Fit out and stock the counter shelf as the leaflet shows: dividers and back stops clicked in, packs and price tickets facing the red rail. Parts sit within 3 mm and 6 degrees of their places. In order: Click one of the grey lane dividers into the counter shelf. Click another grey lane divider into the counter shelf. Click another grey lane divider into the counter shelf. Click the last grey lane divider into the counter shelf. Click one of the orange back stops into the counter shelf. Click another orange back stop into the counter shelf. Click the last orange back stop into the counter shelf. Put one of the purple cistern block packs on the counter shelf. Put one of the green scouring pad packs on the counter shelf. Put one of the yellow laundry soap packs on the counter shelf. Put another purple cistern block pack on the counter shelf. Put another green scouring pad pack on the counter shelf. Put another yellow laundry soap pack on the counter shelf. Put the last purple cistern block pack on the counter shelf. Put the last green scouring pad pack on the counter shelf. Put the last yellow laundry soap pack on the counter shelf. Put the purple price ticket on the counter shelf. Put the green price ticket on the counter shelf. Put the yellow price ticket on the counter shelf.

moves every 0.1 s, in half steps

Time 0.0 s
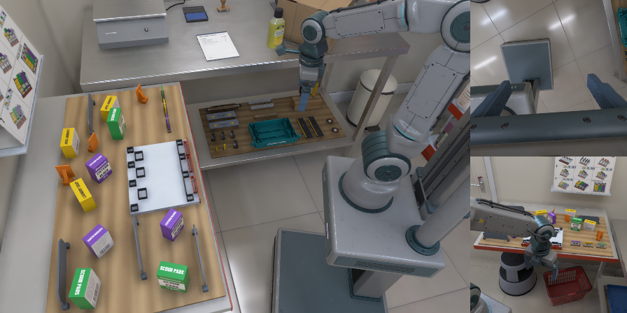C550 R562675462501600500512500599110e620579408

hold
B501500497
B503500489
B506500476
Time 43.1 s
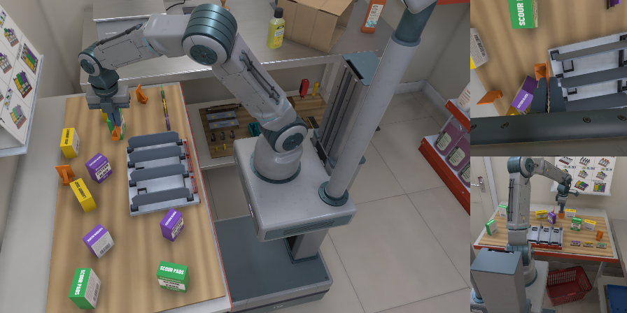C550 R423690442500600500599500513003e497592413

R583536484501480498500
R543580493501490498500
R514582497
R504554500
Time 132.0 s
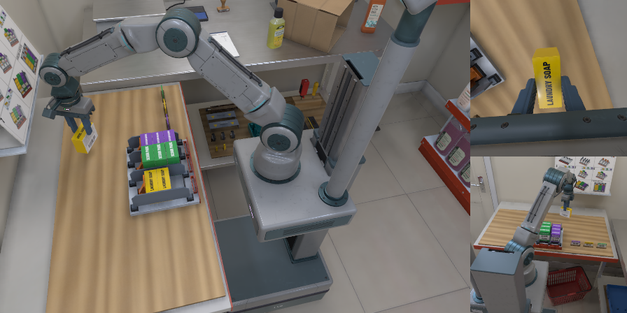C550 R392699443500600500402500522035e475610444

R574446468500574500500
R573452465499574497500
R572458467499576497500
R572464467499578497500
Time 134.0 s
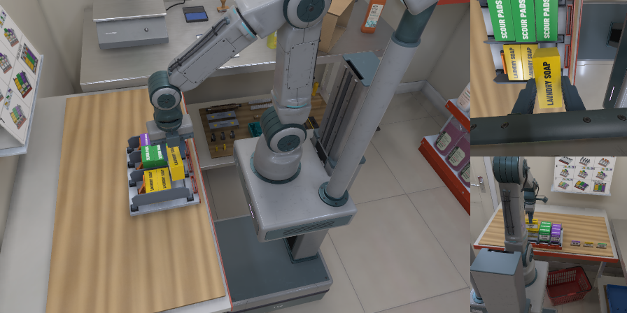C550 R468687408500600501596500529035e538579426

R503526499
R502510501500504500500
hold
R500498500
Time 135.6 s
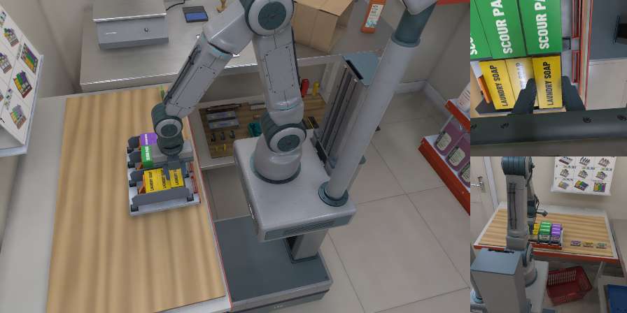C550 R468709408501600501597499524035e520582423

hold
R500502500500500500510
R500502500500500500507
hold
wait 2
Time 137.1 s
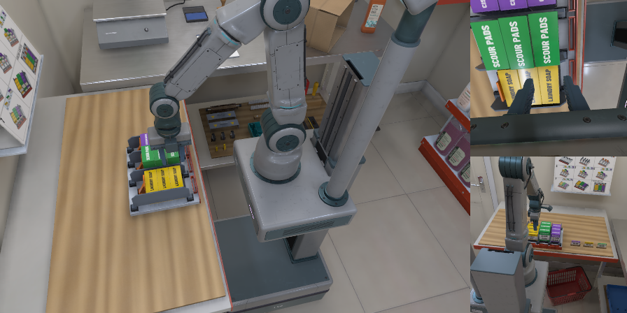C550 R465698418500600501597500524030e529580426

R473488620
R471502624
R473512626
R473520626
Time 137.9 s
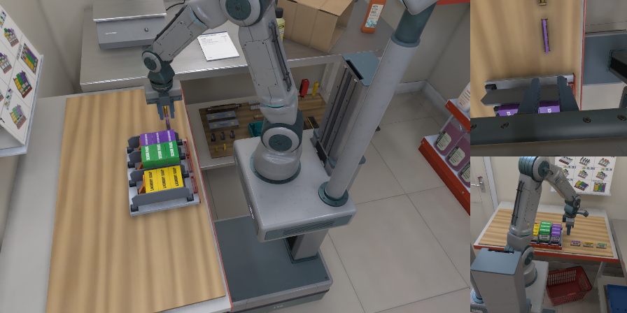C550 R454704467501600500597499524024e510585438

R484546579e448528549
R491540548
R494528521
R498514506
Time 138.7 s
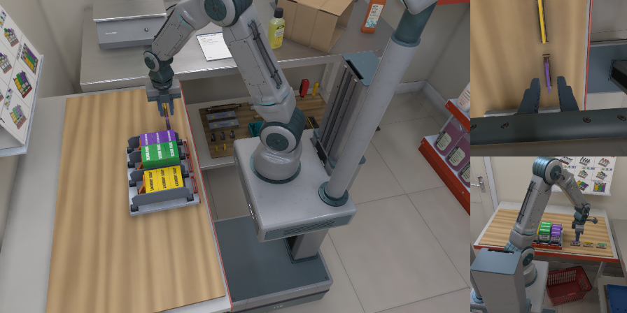C550 R451713479500600500597500524024e501590445

R498536493
R498546493
R499542497
R500524500
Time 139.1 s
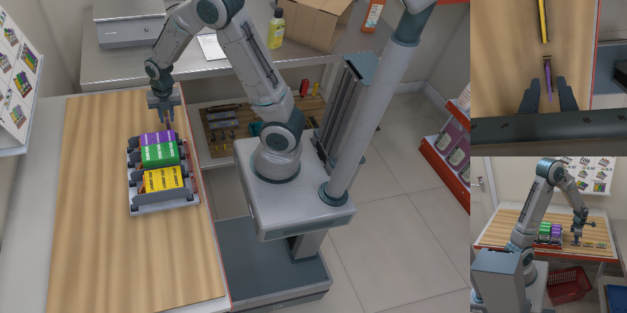C550 R451721478501600500597499524024e496593447

R500508500500500500476
hold
R502500501
hold
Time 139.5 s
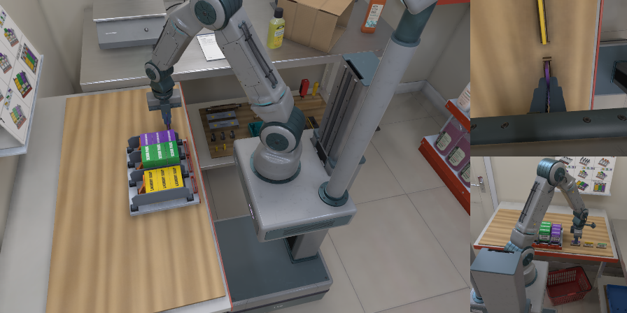C550 R451722478501600500597499524003e495594448

R500496500
R500478500
R501454498
R507420488
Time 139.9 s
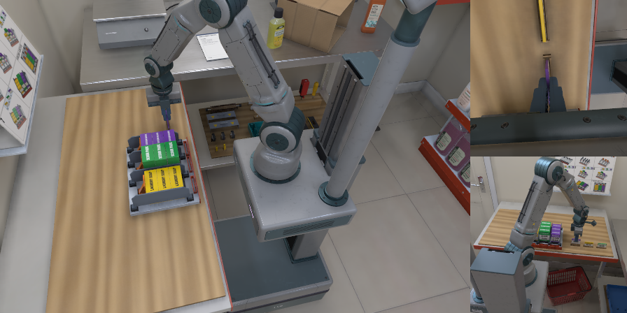C550 R451715478500600500597499524003e498592446

R517398472
R534400442
R552420417498500499500
R563452398
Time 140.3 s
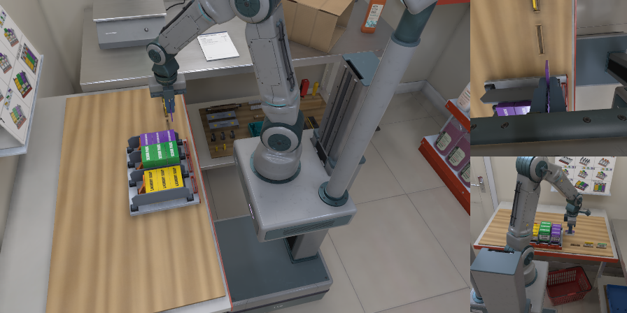C550 R459697465500600500597500524003e517583437

R567486393
R557536410
R538572437
R518578468
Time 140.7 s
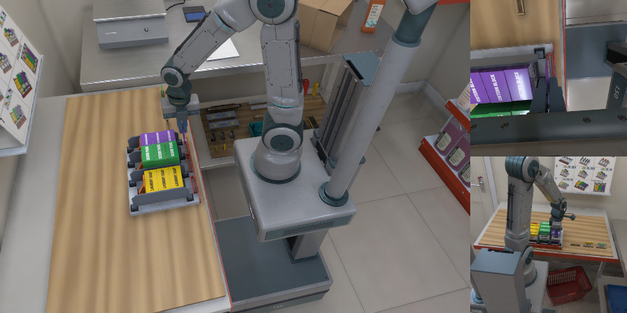C550 R470705449501600500597499524003e526580432

R507558488
R503530497
hold
hold
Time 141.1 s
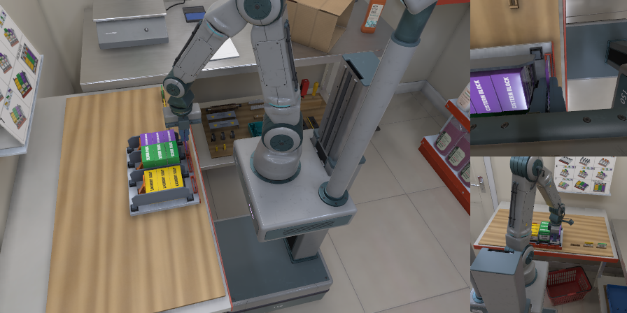C550 R470711448501600500597500524003e520582432

hold
R500512500
R501524503
R501528503
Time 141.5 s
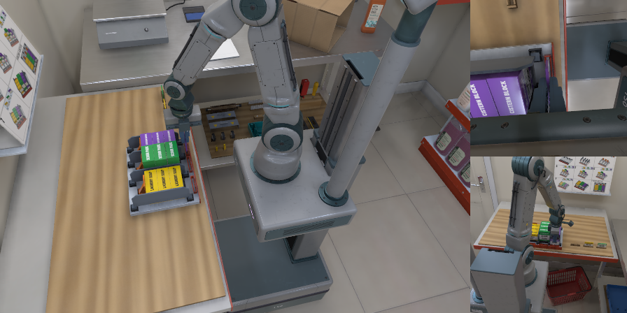C550 R470714448501600500597500524003e518582433

R500524500
R501522498
R500522500
hold
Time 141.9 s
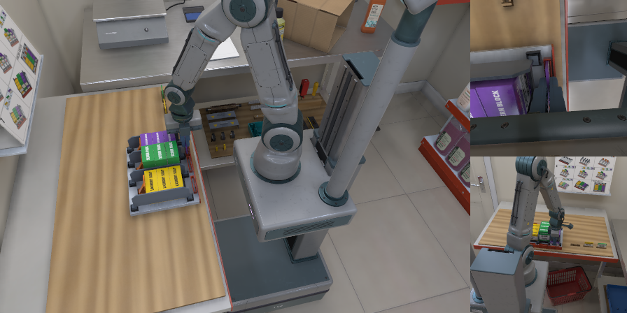C550 R471718448501600500597499524003e513584434

hold
R500502500
hold
R500502500500500500512
hold
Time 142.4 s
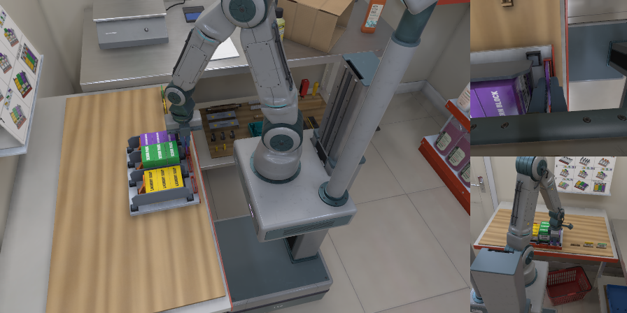C550 R471718448500600500597500524015e513584434

hold
hold
R500496500
R500476500
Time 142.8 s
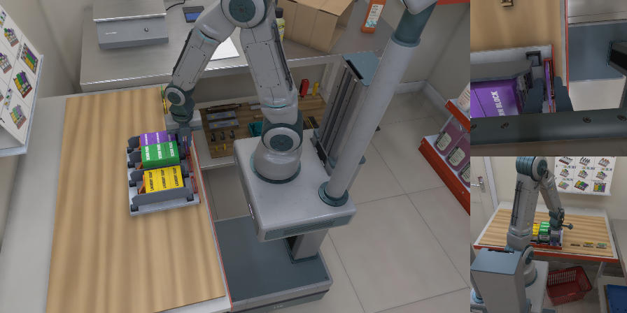C550 R470718448501600500597499524015e513584434

R499450504
R491424524
R479412550498500499500
R466430587494500498500
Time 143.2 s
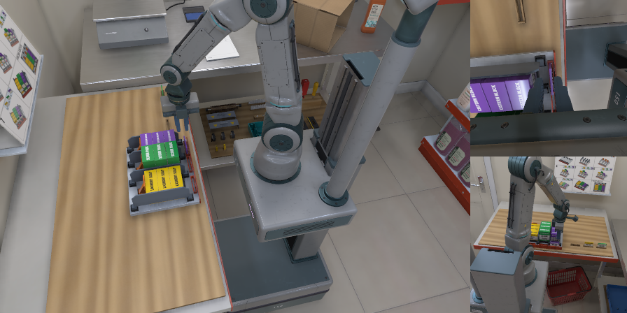C550 R467702455500600499597500524015e523581433

R456458614492500497509
R448482630492500497500
R447492632492498497500e427532560
R449498633492498497500e425540570
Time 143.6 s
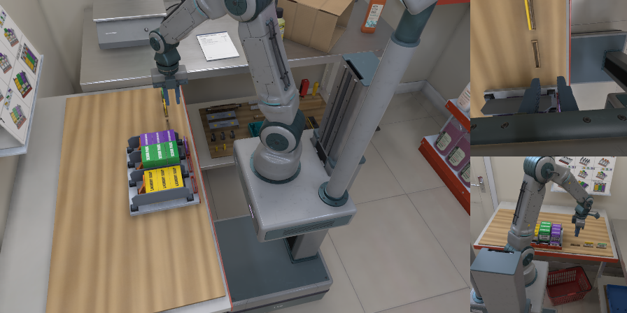C550 R457698481503600493597499525024e513585442

R449504633494500498500
R447512632494500500500
R449520626494500500500
R454538617494500500500
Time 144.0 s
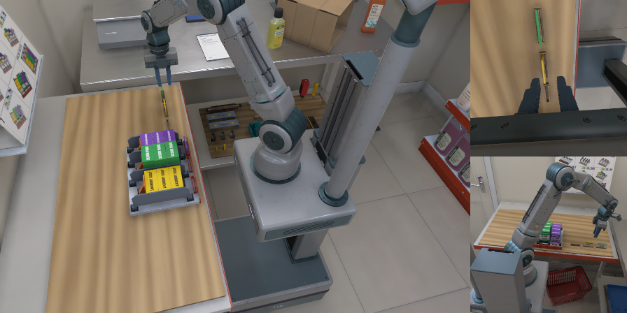C550 R446701508504599488597499524024e497596458

R461552601496500499500
R474558565498500499500
R487550529
R496530505
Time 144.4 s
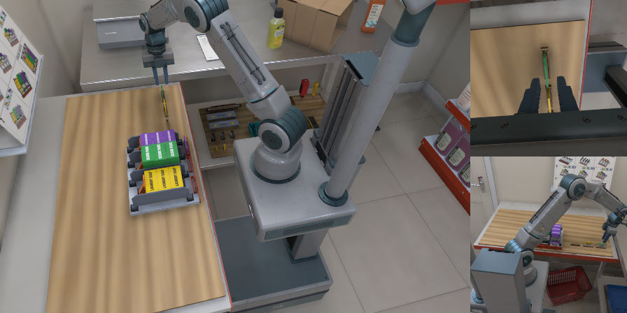C550 R442712520505599485597499524024e488609470

R498510499
hold
hold
R497518497
R495536496498502499500
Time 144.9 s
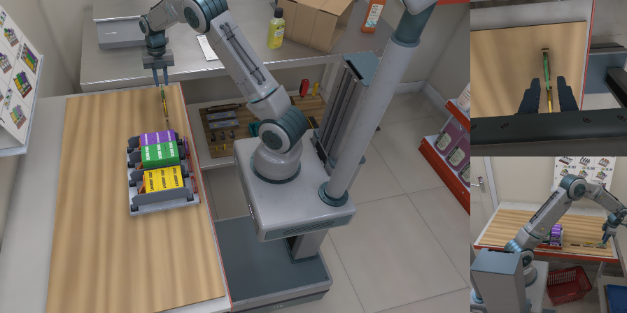C550 R441714520504599486597499524024e487610471

R497546497
R497540501
R500524500
R500508500500500500476
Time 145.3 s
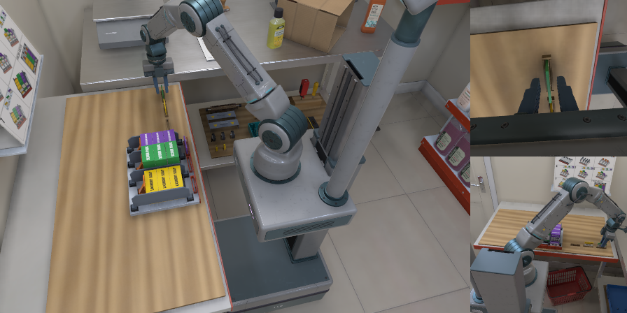C550 R441722519505599485597499524024e485614473

hold
hold
R500500500
R500496500
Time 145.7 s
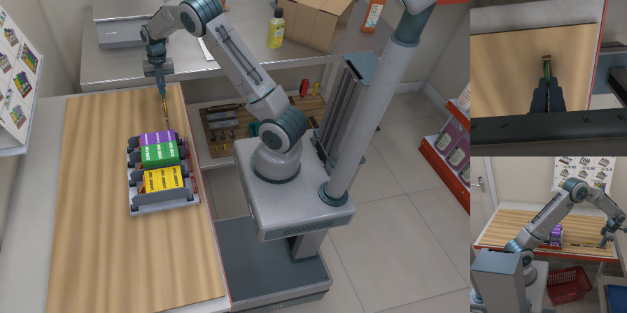C550 R441722519505599485597499524003e485614473

R500480500
R501456496
R508430477
R517414455
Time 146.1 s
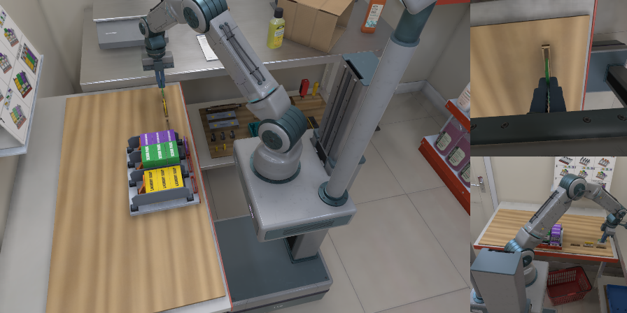C550 R442711517504599485597499524003e487609470

R528418423
R537434401500500500500
R542452386
R544464380
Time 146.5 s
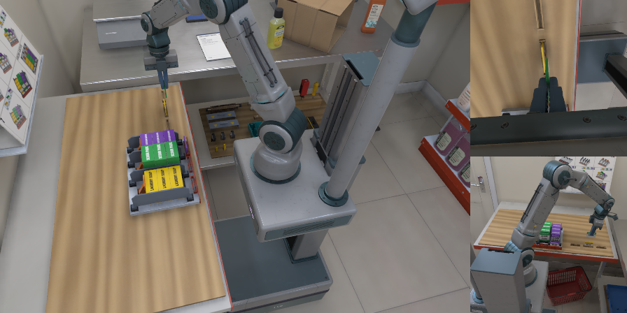C550 R449698496504599486597500524003e499594455

R546476376498500499500
R546482376
R546486374
R545490374
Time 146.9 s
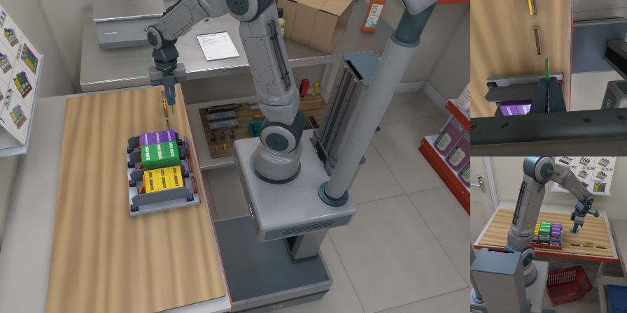C550 R459695470504599486597500524003e513585441

R545496374
R544502375
R546512376
R544522380498500499500
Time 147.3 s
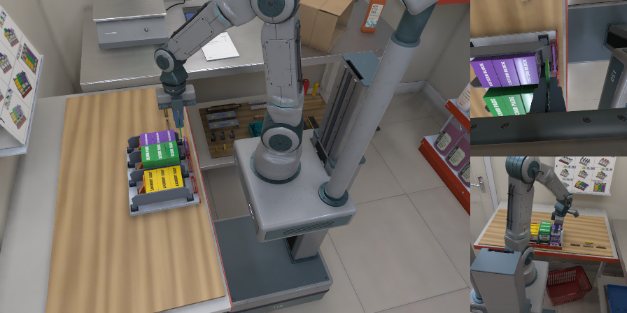C550 R469696444504599486597499524003e527580433

R537546399
R528564423
R515564454
R505550481
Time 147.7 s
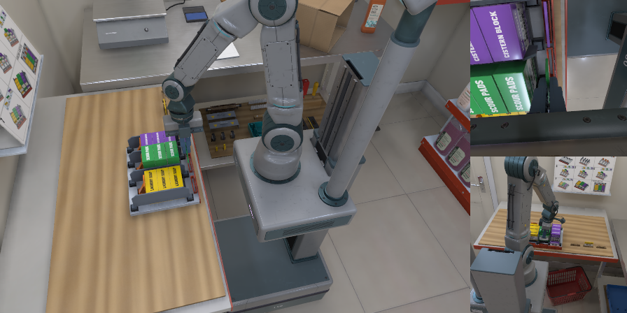C550 R474708431505599486597499524003e526580430

R501528496
hold
hold
hold
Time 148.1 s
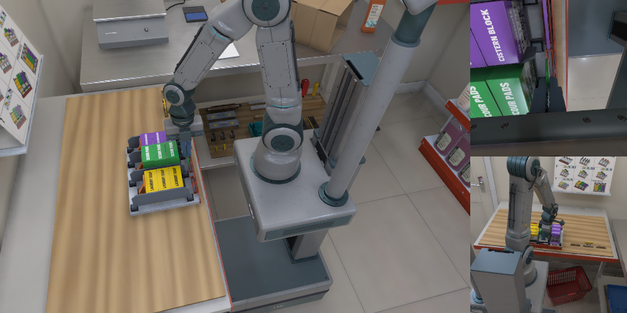C550 R474710430504599485597499524003e522581431

R503512503
R505524504
R505528504
R504526501
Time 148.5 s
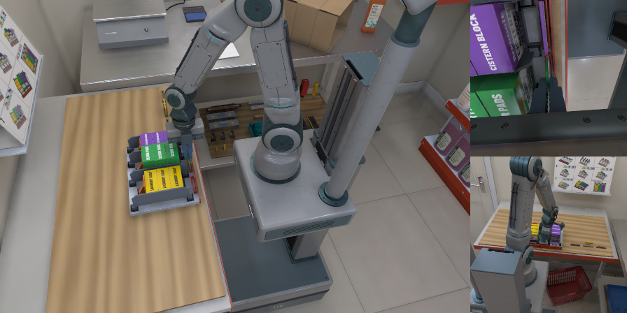C550 R475715431504599485597499524003e519582431

R502524501
R500522500502500501500
R500512500
R500504500
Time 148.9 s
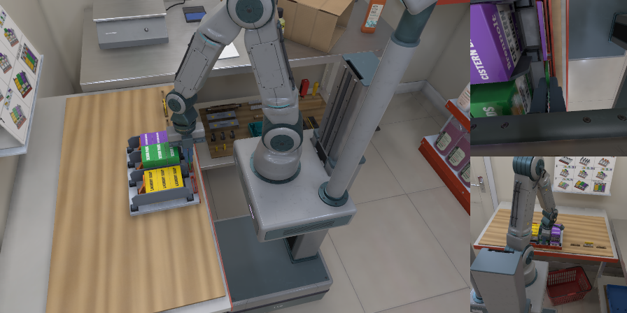C550 R475718431504599486597499524003e515583432

hold
hold
R500502500500500500512
hold
hold
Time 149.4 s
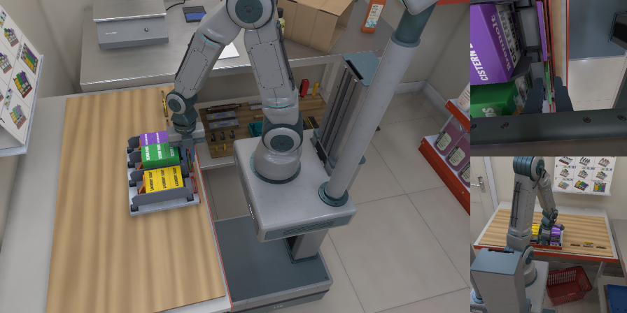C550 R475718431504599486597499524015e515583432

hold
R500486500
R500466500
R498436506502500501500
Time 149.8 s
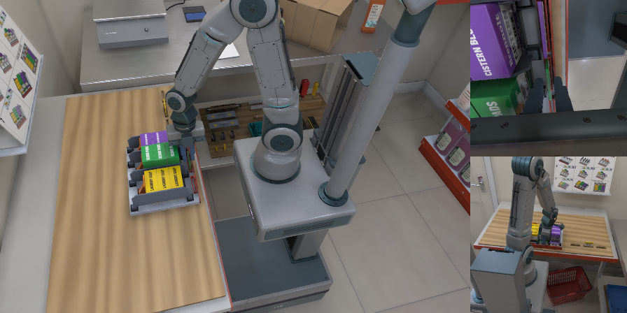C550 R475715431504599486597499524015e518582431

R494408517504500500500
R481408546512500502500
R463434589519500505500
R449466622528500506509
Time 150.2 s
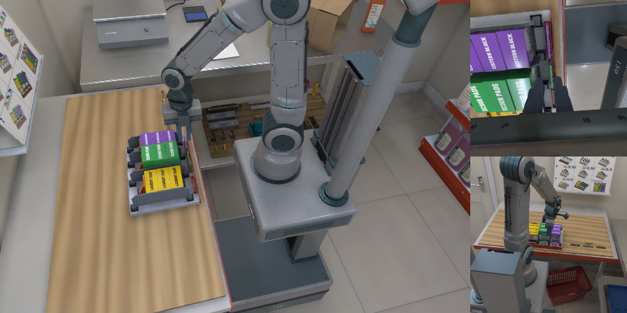C550 R471698441502600494597500524015e532580430

R444486635534500506500
R446496636538500508500
R446504636540500508500
R445512637538500508500e438516524
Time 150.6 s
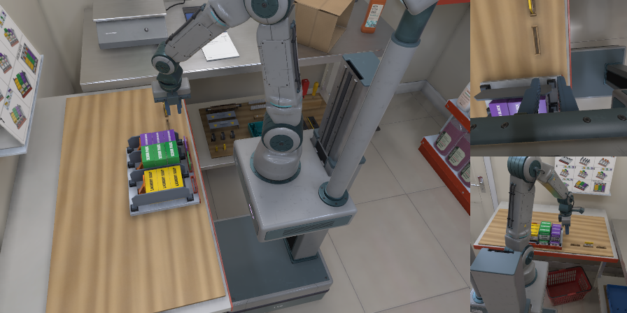C550 R459697468497598518597499524024e523581433

R443518637537500509500
R448532628533500508500
R455550609530498507500
R466560579521498506500
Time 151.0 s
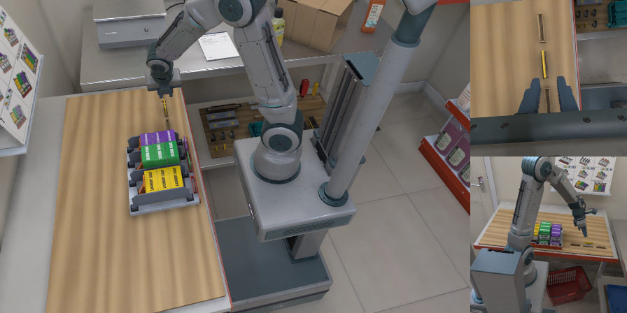C550 R449703494492592539597499524024e506587438

R480556542513500505500
R494540515508500503500
R499520502
hold
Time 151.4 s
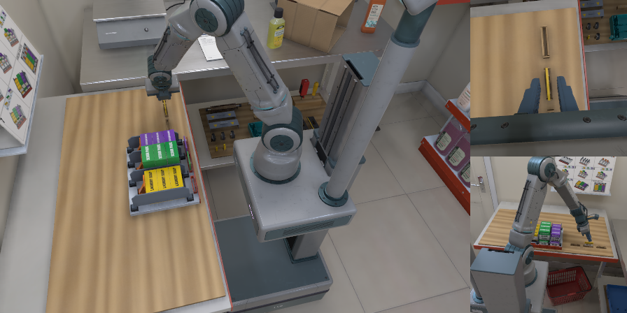C550 R446711499490589545597499524024e496592438

hold
hold
R497520497
R497538497499500502500
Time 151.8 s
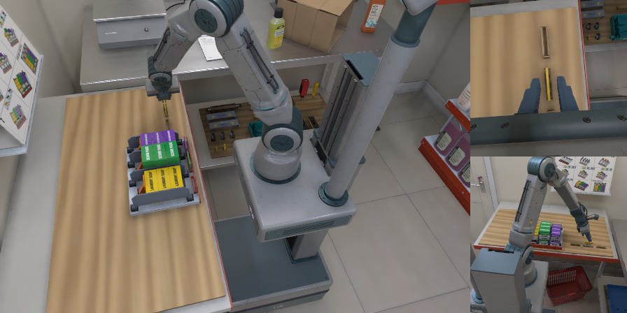C550 R446713499490589545597499524024e495593437

R497548497
R498540499
R500524500
R500510500500500500476
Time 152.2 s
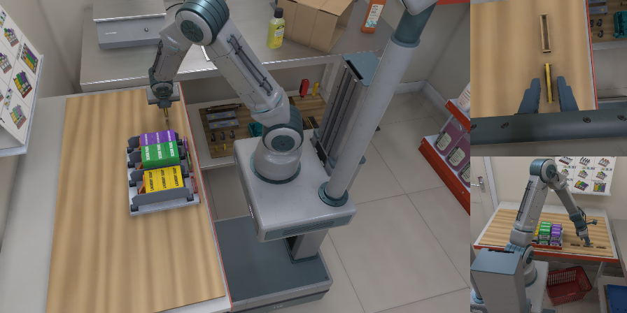C550 R446721499489589545597500524024e488597436

R500500500
hold
hold
R500496500
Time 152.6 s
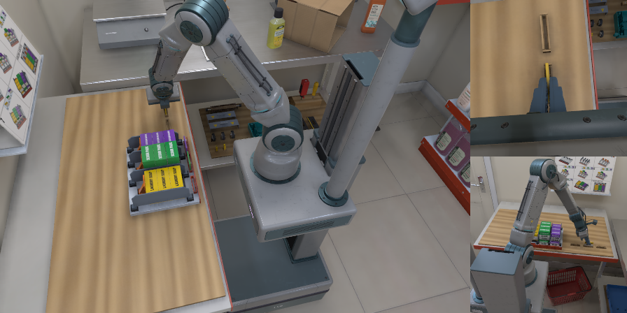C550 R446721499489589544597500524003e488597436

R500480500
R502456494
R510430472
R523416444
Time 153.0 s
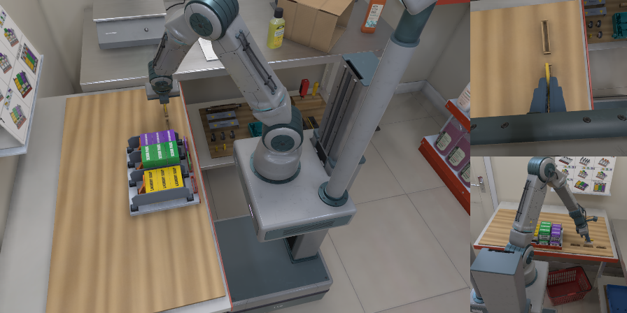C550 R446713497489589545597500524003e496592435

R532420414e603448470
R539434395498500499500
R543448384
R546460376
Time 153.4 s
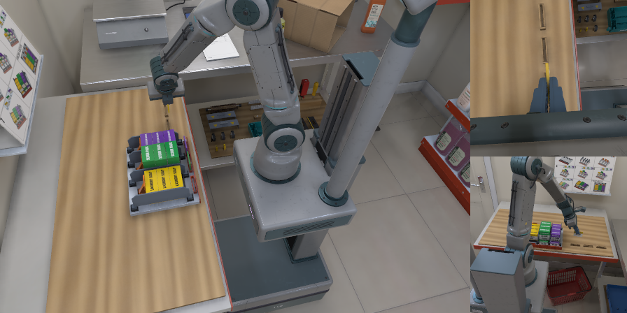C550 R454698477488589544597501524003e518582429

R546468374
R548472375
R549478373
R550482371
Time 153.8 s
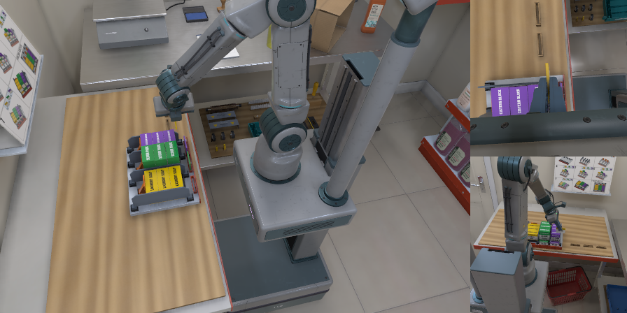C550 R464692451488589545597501524003e534579428

R549490369
R549498369
R548514371497500497500
R544532380
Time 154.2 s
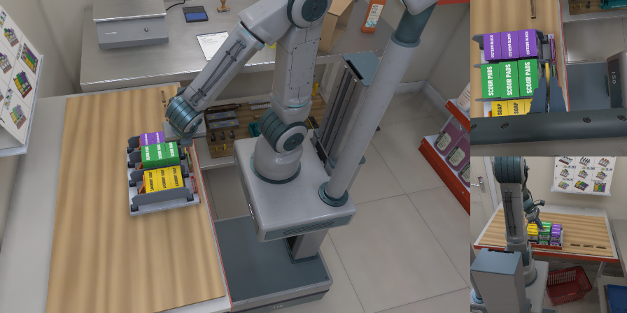C550 R474691425488589545597500524003e539579426

R535564406
R524588434
R513582464
R506560485500500500500
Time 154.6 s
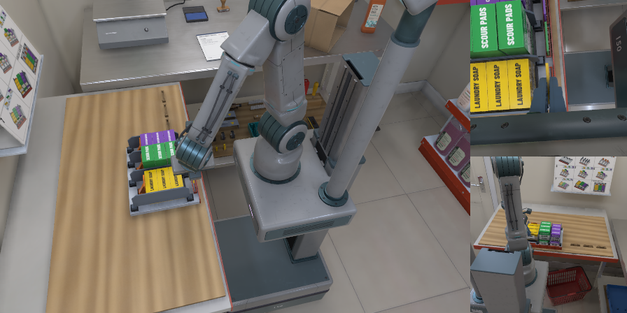C550 R479705410489589545597499524003e526581415

R501530498
R500510500
hold
hold
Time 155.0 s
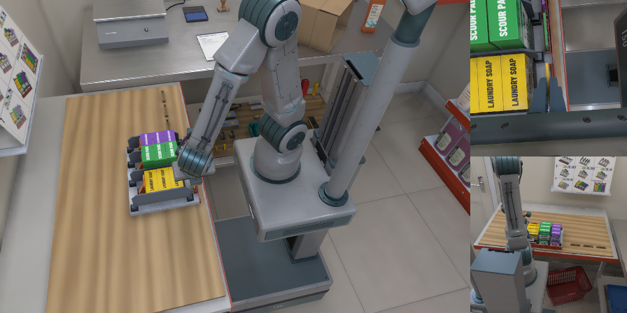C550 R480709410489589544597500524003e522582413

R499512504
R500524506502500501500
R500530506
R500528504
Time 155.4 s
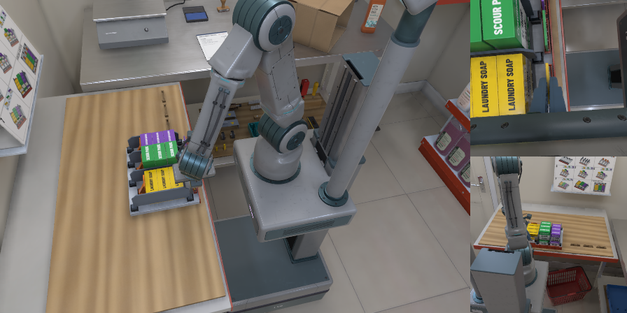C550 R480713411489589545597500524003e519584410

R499524504
R499522502
R500514500
hold
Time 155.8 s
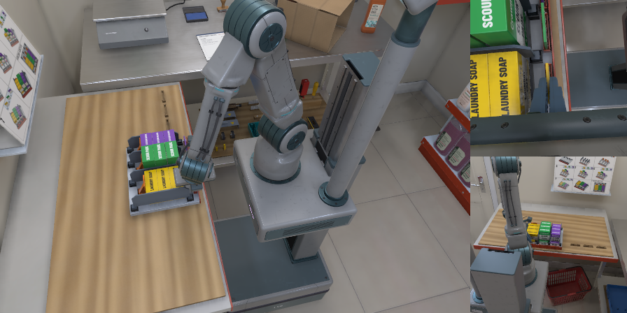C550 R480717411489588545597500524003e515585408

hold
R500500500
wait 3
R500500500500500500512
hold
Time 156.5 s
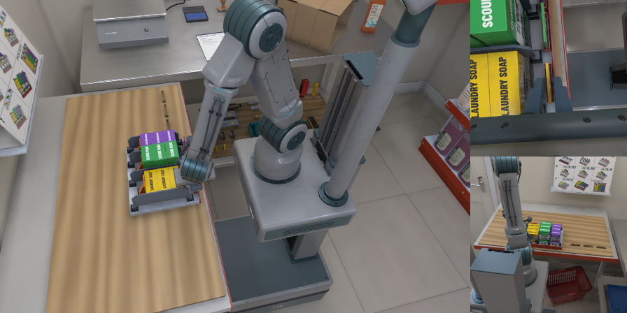C550 R480717411489588545597500524015e515585408

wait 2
R500498500
R500484500
R500462500
R498430499496500499500
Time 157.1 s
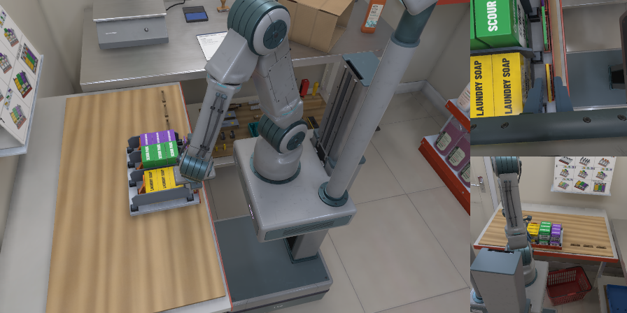C550 R479714411489588545597500524015e518584410

R496402500492500497500
R482388496475500493500
R469388493457500488540
R459394491449500488540
